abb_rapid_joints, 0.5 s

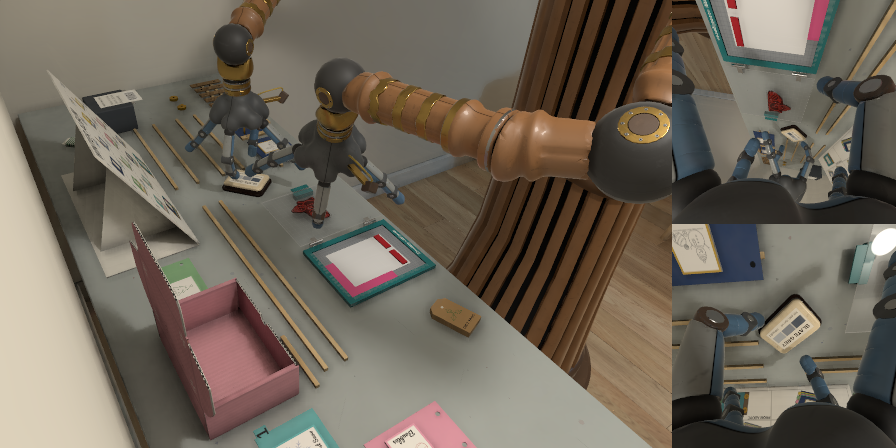R joints 68 68 -115 98 63 -71 -4, 592 -392 64, 0 -1 -100, 73 69 0, 82, tips 0 -50 179, 146 0 157, 0 51 179, -140 0 163. L joints 30 60 -101 101 71 -69 -56, 545 -92 147, -12 -35 -93, 60 72 -35, 126, tips 0 73 179, 146 0 157, 0 -73 179, -146 0 157. Torso joints 511. Base. Camera 988 649 744, -42 -66 -62, -86 52 3
T_ROB_R: MoveAbsJ [67.9,67.8,-114.6,97.9,62.7,-70.8,-3.7], vmax, fine, tool0;
T_ROB_R: g_MoveTo 81.7;
T_ROB_R: Set_thumb [0.0,-50.5,179.0];
T_ROB_R: Set_index [146.1,0.0,157.4];
T_ROB_R: Set_middle [0.0,50.8,178.8];
T_ROB_R: Set_ring [-139.9,0.0,162.8];
T_ROB_L: MoveAbsJ [29.9,60.0,-100.5,101.2,70.8,-68.6,-55.7], vmax, fine, tool0;
T_ROB_L: g_MoveTo 125.8;
T_ROB_L: Set_thumb [0.0,72.7,178.9];
T_ROB_L: Set_index [146.3,0.0,157.1];
T_ROB_L: Set_middle [-0.1,-72.6,178.9];
T_ROB_L: Set_ring [-145.9,-0.1,157.4];
Set_torso [511.0];
Set_base [0.0,0.0,0.0];

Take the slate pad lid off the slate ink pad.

T_ROB_R: MoveAbsJ [67.4,67.3,-114.5,98.1,62.4,-71.0,-2.9], vmax, fine, tool0;
T_ROB_R: g_MoveTo 81.8;
T_ROB_R: Set_thumb [0.0,-50.0,178.9];
T_ROB_R: Set_index [146.0,0.0,157.4];
T_ROB_R: Set_middle [0.0,50.9,178.7];
T_ROB_R: Set_ring [-145.5,0.0,157.2];
T_ROB_L: MoveAbsJ [48.9,55.3,-99.2,110.8,71.7,-66.4,-35.6], vmax, fine, tool0;
T_ROB_L: g_MoveTo 126.3;
T_ROB_L: Set_thumb [0.0,73.0,178.9];
T_ROB_L: Set_index [146.2,0.0,157.2];
T_ROB_L: Set_middle [-0.1,-73.1,178.9];
T_ROB_L: Set_ring [-146.2,-0.1,157.1];
Set_base [0.1,0.0,0.0];
